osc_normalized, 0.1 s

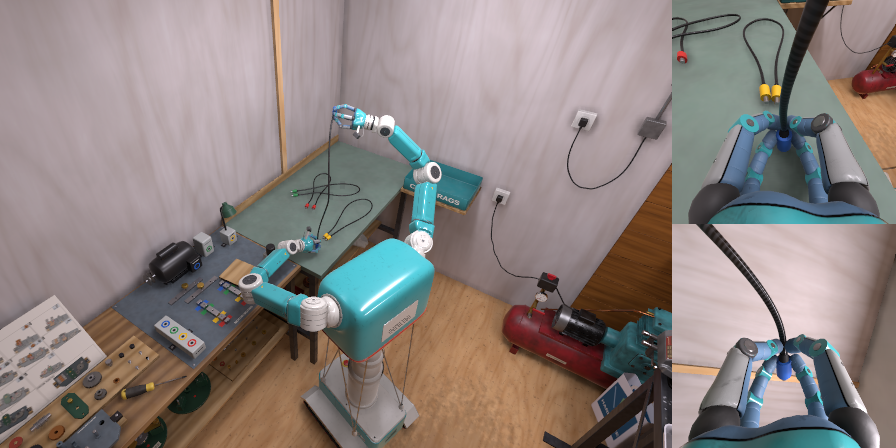R 527 -203 1540, 75 64 13, 22 -44 87, 14, tips 0 -10 122, 11 0 122, 0 17 124, -18 0 124. L 496 -92 907, 10 -89 -44, -67 -38 63, 14, tips 0 10 121, 10 0 121, 0 -18 124, -18 0 124. Base. Camera -589 773 2226, 56 -51 -65, -65 -76 4

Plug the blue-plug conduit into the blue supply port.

[0.000, 0.000, 0.000, 0.000, 0.000, 0.000, 1.00, 0.000, 0.000, 0.000, 0.000, 0.000, 0.000, 0.000, 0.000, 0.000, 0.000, 0.000, 0.000, 0.000, 0.000, 0.000, 0.000, 0.000, 0.000, 0.99, 0.000, 0.000, 0.000, 0.000, 0.000, 0.000, 0.000, 0.000, 0.000, 0.000, 0.000, 0.000, 0.000, 0.000, 0.000]
